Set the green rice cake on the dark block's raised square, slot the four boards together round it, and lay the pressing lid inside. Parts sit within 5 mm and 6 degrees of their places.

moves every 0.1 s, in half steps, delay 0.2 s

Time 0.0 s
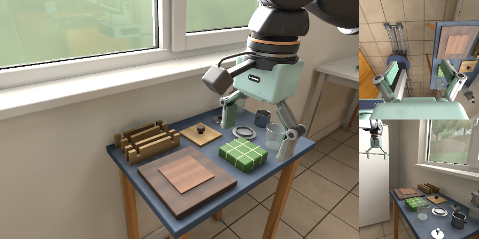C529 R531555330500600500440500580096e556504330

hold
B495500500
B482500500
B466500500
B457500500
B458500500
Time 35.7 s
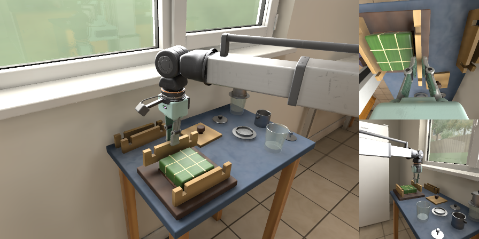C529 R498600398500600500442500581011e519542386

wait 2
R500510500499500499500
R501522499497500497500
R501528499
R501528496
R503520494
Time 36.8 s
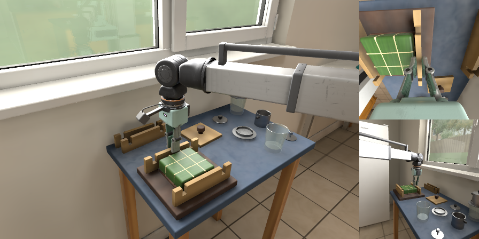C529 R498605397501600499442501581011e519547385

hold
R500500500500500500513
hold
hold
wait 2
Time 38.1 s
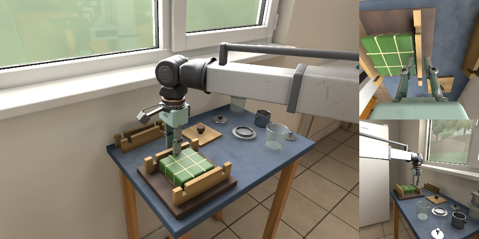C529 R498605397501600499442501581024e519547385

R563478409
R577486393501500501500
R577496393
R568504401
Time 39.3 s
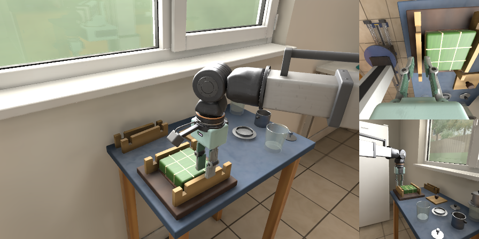C529 R519601368500600500442500581024e542543358

R500520500
R500524500
R500520500
R500512500
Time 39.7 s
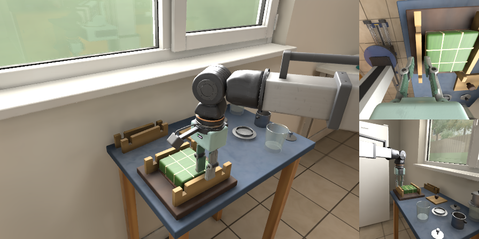C529 R519603368500600500442500581024e542545358

hold
hold
R500500500500500500476
hold
hold
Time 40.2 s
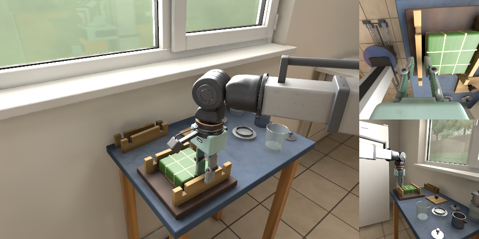C529 R519606368500600500442500581024e542547358

hold
hold
hold
hold
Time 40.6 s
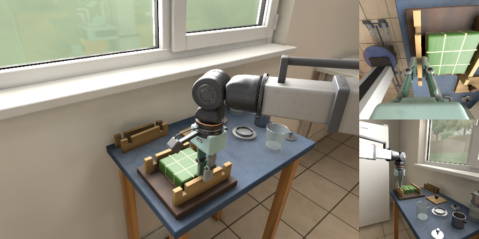C529 R519606368500600500442500581011e542547358

hold
R500498500
R499496501
R496494507
R493496513499500499500
R491500514
R493504510
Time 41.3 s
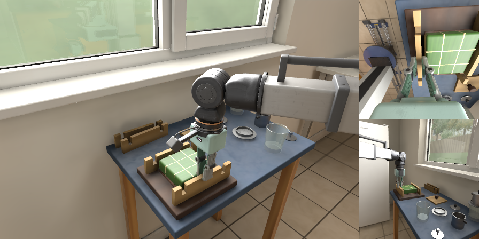C529 R519605369500600500442500581011e541546358

hold
hold
hold
R500500500500500500513
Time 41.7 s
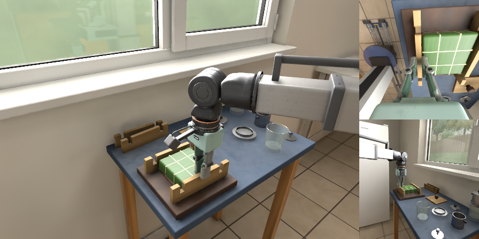C529 R518605370501600499442501581011e540547360

hold
hold
hold
hold
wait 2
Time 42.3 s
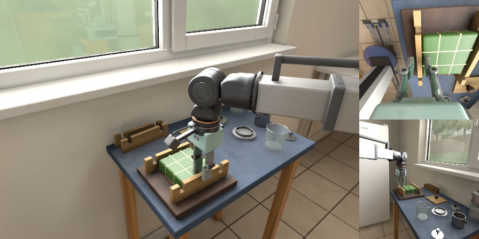C529 R518605370501600499442501581024e540547360

hold
R497486503
R490474507
R466468525
R437474544501500499500
R407480565509500492500
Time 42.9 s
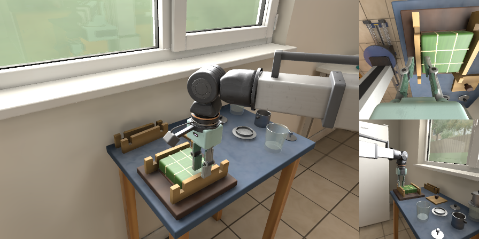C529 R517603371501600499442501581024e539545360

R387486579516498485500
R378490587526498475500
R374494591533498471500
R374498591539498465500
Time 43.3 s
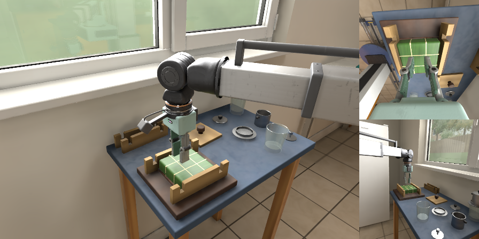C529 R501599382506600505441500581024e523542367

R374500591543496461500
R377506591546496458500
R381512587546496458500
R395518576542498463500
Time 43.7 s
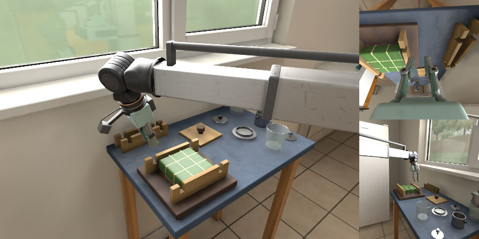C529 R479599398527592528439494579024e491544372

R413522562535498467500
R441528543524498476500
R463530528516498485500
R483522514
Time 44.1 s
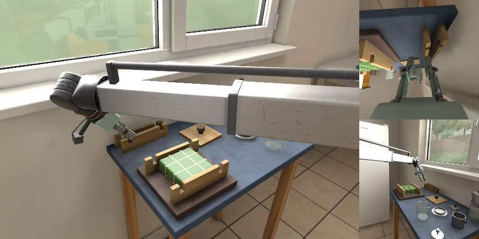C529 R461602411545575548436489576024e461556374

R493512504506500497500
hold
hold
hold
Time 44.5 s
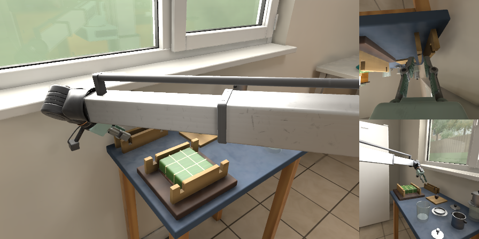C529 R457606413548570553435488575024e453563375

R499514501
R497530503
R496540504
R497540506499500501500
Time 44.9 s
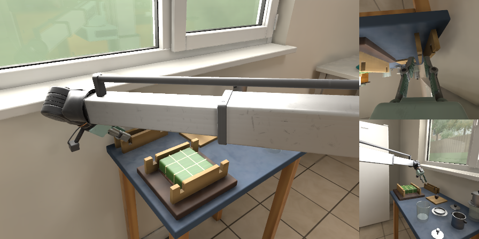C529 R457607413548570553435488575024e453563375

R499532504
R499524501
hold
hold
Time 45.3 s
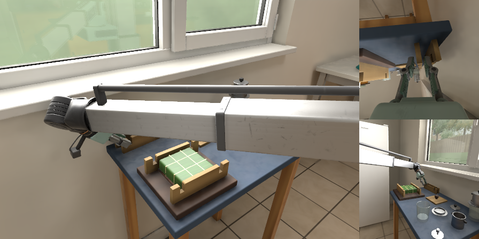C529 R457613414548570553435488575024e453569376

hold
R500500500500500500476
hold
hold
hold
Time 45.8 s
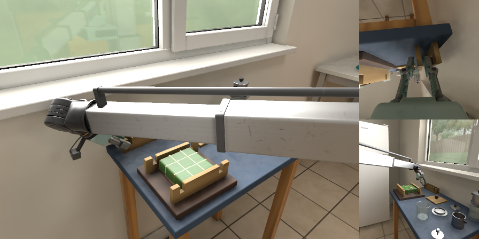C529 R457614414548570553435488575024e453570376

hold
hold
hold
hold
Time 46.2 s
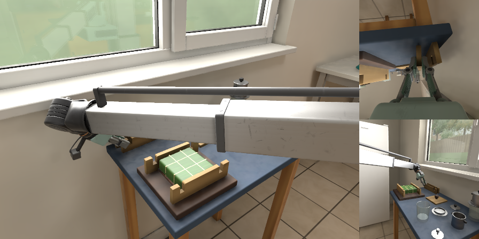C529 R457614414548570553435488575011e453570376

R503480500
R508458500496498501500
R520434506486498511500
R537422515471496522500
R552414528457494533500
R564408535445494544500
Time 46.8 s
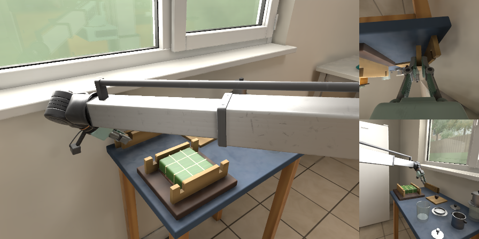C529 R458608414546573551435489575011e455564377

R570410541440492550500
R571414542437492553500
R571422542438490554500
R571426542438490554500
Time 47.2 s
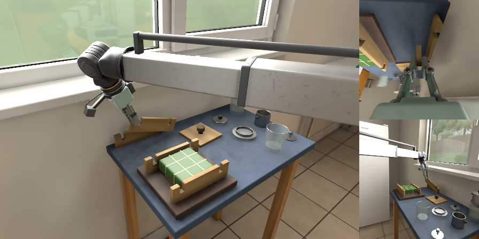C529 R468593419525593527434496575011e476540393

R571434542440490555500
R571438545441490557500
R570448544441492557500
R569458542445492556500
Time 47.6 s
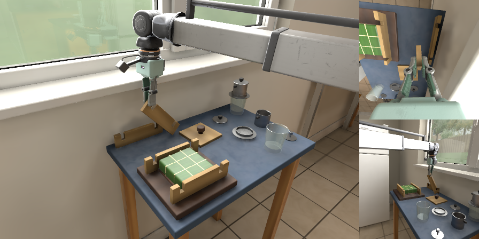C529 R480580427493599490430502571011e504525418

R560480539451494550500
R550500532460494542500
R534520520473496529500
R520528512483498517500
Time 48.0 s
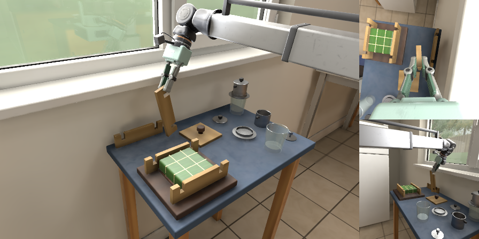C529 R492573435463583458426501567011e530527440

R508524503
hold
hold
hold
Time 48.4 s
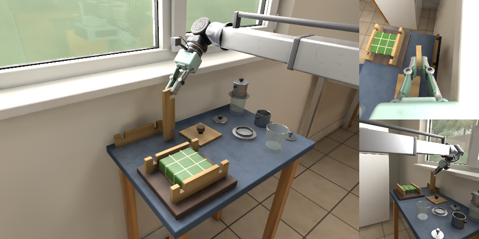C529 R497577437454571447425500566011e539536449

R497508500501498501500
R496512499
R496512499
R497506500501500501517
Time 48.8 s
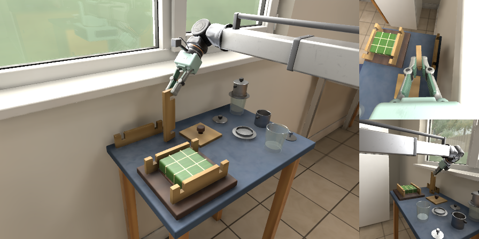C529 R497577437454571447425500566011e539537449

hold
hold
hold
R500500500501500499500
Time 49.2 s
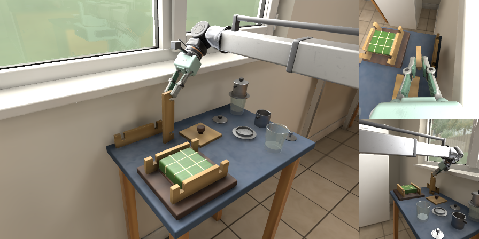C529 R496579437453571447424499565022e539538448

R499502496513500488500
R496504493527500474500
R492504489545500460500
R489504486556502449500
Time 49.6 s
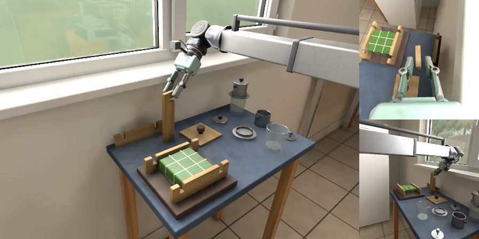C529 R496579437455573448424499565028e538537448

R489504486565502443500
R489508486566500442500
R489510488568500440500
R489514488566500439500
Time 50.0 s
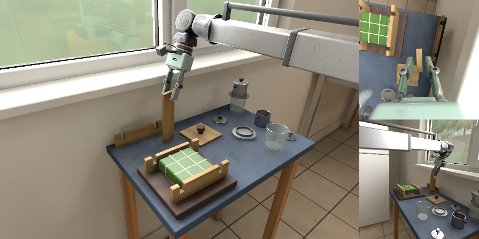C529 R494580435477594474425500566028e525528433

R489518488568502440500
R489520488568500440500
R490524490568500440500
R489524488568500440500
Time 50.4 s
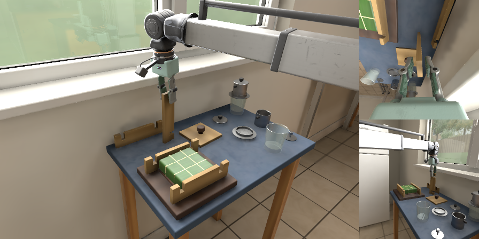C529 R493582433512598514425500566028e506527411

R489526488568500440500
R488526487568500440500
R488530487568500440500
R486532486566500442500
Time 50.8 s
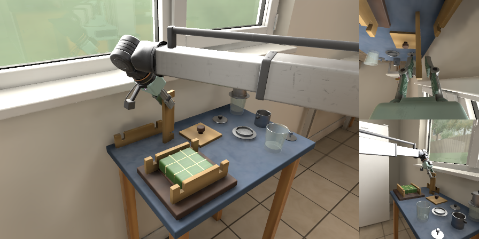C529 R491586431543575550425500566028e489543391

R488532484563500445500
R489530486559500449500
R489524488546500458500
R493518493533500471500
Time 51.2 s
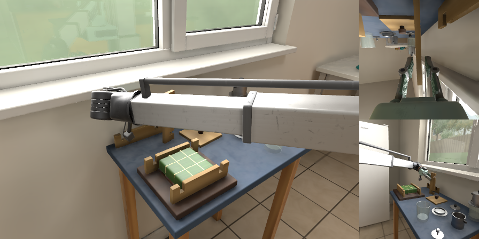C529 R489592429562532572425500566028e476570379

R496510496519500482500
R500506497509500492500
R499500499
hold
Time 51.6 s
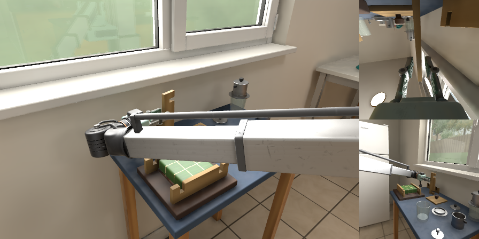C529 R488595427566502575424500566028e473588375

hold
R501500501
R501500501500498500472
hold
R501500501
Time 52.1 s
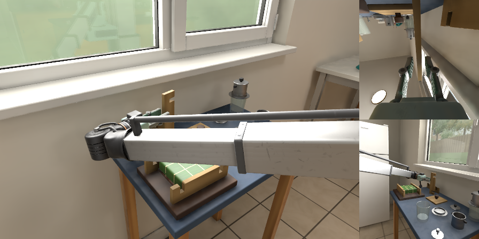C529 R487595427566500576424500566028e473589375

hold
hold
hold
hold
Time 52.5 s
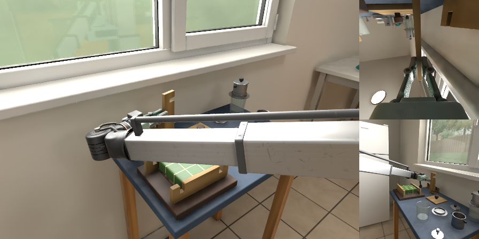C529 R488595427565500576424500565011e473589375

hold
R500476497496498501500
R500452492490498501500
R503428475470498501500
R504420458448496500500
R505424442428492500500
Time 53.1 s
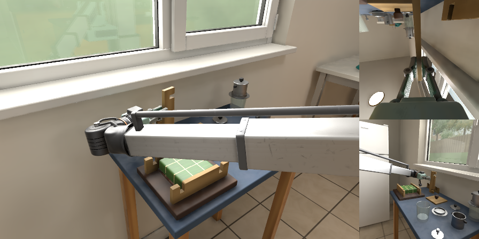C529 R488591426564503576423502564011e474585374

R507436432418486501500
R506452428414480503500
R504462427414474505500
R503470425414468508500
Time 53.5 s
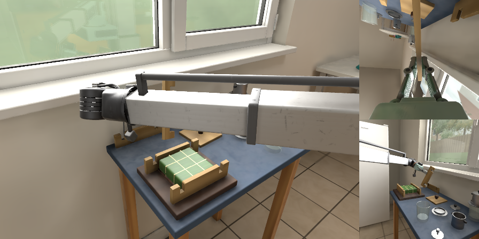C529 R489578417560535572420528553011e477559368

R504478424416462511500
R504486424419458514500
R504494424422454517500
R503504425426450521500
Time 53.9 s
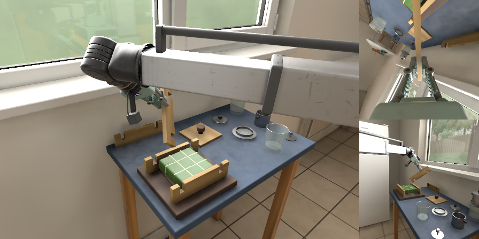C529 R490573403545571554411543517011e486536364

R503514425429448524500
R503530425434446530500
R501546426439446531500
R503564439451454530500
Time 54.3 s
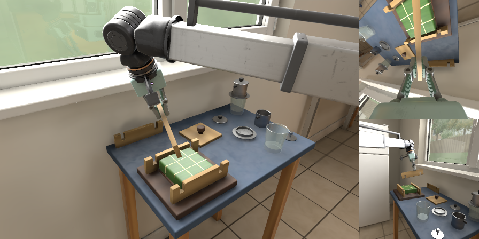C529 R490574390522594527409530473011e499524365

R502576456463464525500
R500574475479478515500
R500560489489490508500
R499534496
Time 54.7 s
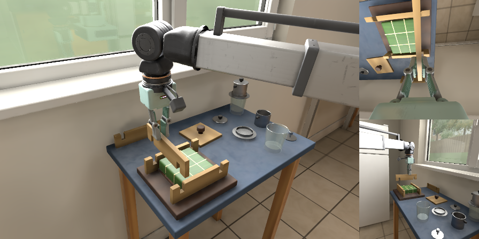C529 R491585380502600503417503444011e511528368

R501516499
hold
hold
hold
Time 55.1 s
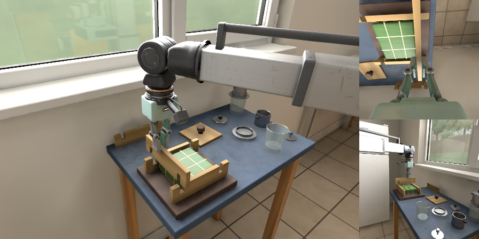C529 R491591379500600500419500442011e513535369

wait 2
R497502500
R497506500
R499512499
R499516499
R500520500
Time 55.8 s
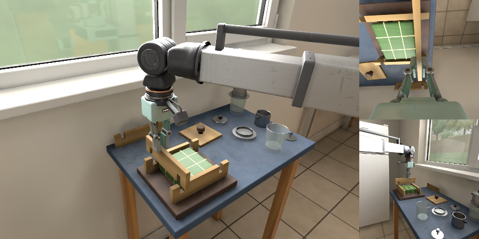C529 R490592379500600500419500442011e513535369

R500522500
R500524500
R500524500
R501524501
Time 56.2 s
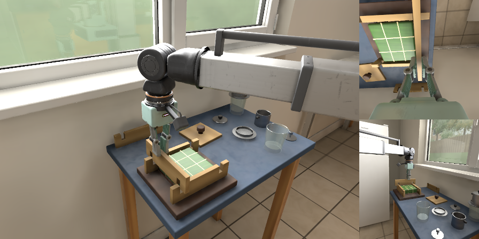C529 R490595379500600500419500442011e513538369

R503522503
R503528503
R503532503
hold
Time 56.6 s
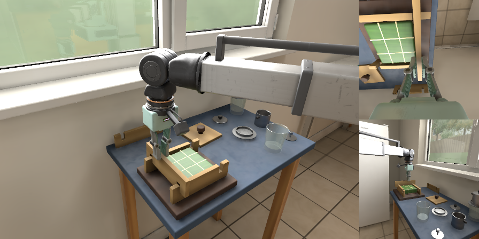C529 R491598379499600500419499442011e514540368

hold
R500504500
hold
hold
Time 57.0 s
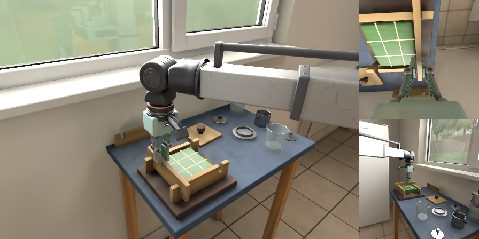C529 R491601379500600500418500442011e514544369

R499506499500498497500
R496510499
R496518499
R499522499
R499524499
R499522499
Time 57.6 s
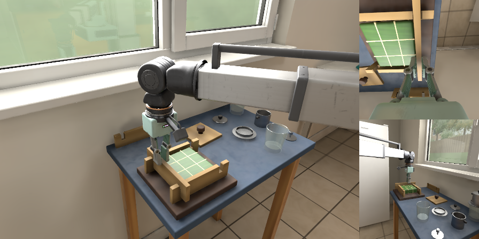C529 R491602379501600500419501441011e512545369

hold
hold
hold
R500500500500500500500
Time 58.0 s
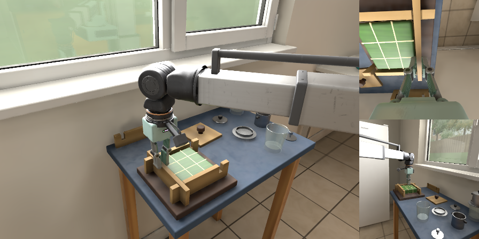C529 R491605379501600501419501442011e513547369

hold
hold
hold
R500500500500500500513
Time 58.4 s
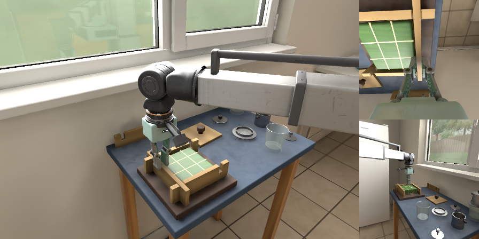C529 R491605379501600500419501442011e513547369

hold
hold
hold
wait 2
R499484501500502500500
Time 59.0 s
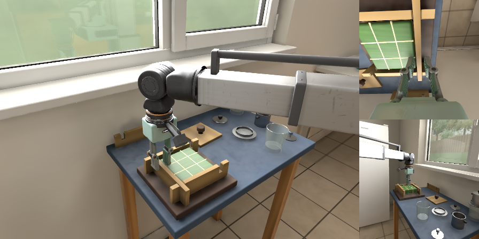C529 R491605379501600500419501442024e513547369

R494468506501506499500
R481460521509524495500
R464464538520544489500
R444476557533568488500
R431486569543584487505
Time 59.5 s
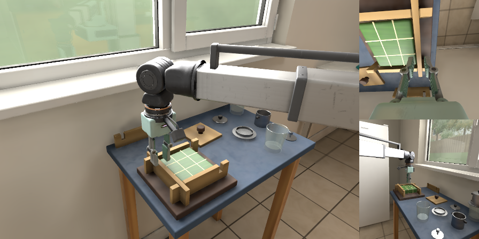C529 R490601380502600502416503445024e511543369

R422496578551594490500
R419504581557596495500
R421510582561594503500
R422514581565590507500
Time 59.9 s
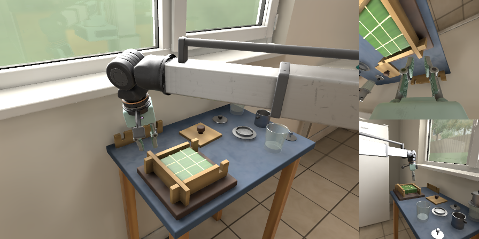C529 R479598391515597520402517490029e493542370

R421518579569586514500
R421520579572582517500
R428522572569572520500
R438524563560560520500
